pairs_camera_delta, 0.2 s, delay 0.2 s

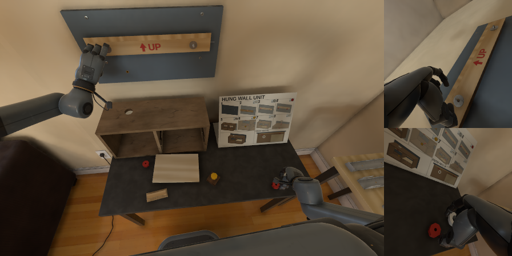R 427 250 748, 0 62 78, 48 -69 55, 29, tips 17 15 124, 26 77 125, 6 44 74, -13 40 67. L -333 -278 590, -9 -78 62, -50 58 65, 25, tips 17 -18 107, 27 -75 109, 6 -44 74, -13 -40 67. Base. Head -9 52. Camera 810, 0 -62 -78

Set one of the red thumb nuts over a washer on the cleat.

R: position x=-4 y=+24 z=+26 rotation rx=+0.5 ry=+0.7 rz=+0.1 grip=-1 thumb thumb_x=+0 thumb_y=+0 thumb_z=+0 index index_x=+0 index_y=+0 index_z=-1 middle middle_x=+0 middle_y=+0 middle_z=+0 ring ring_x=+0 ring_y=+0 ring_z=+0 | L: position x=+0 y=+0 z=+0 grip=+1 thumb thumb_x=+0 thumb_y=+0 thumb_z=+0 index index_x=+0 index_y=+0 index_z=+0 middle middle_x=+0 middle_y=+0 middle_z=+0 ring ring_x=+0 ring_y=+0 ring_z=-1
